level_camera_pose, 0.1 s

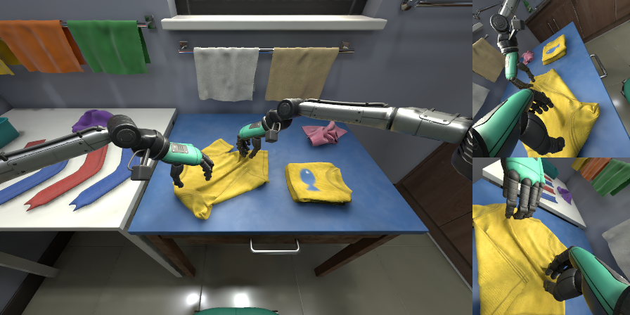R 41 417 424, -1 100 -1, -90 0 44, 8, tips 15 35 124, 21 58 125, 4 58 125, -13 59 122, -28 61 110. L -122 398 299, -2 100 0, -92 -1 -39, 62, tips 15 -8 124, 21 -85 126, 4 -85 125, -13 -86 122, -28 -88 109. Base. Head 0 33. Camera 1216, 0 71 70, 100 0 0
R510604356499600499410500544008t500500500i500500500m500500500r500500500l500500500 L469599325498600500408499461062t500500500i500500500m500500500r500500500l500500500 B500500500 E500500

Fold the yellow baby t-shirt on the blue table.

Rl501500500 L469599334498600500411499455062t500501500
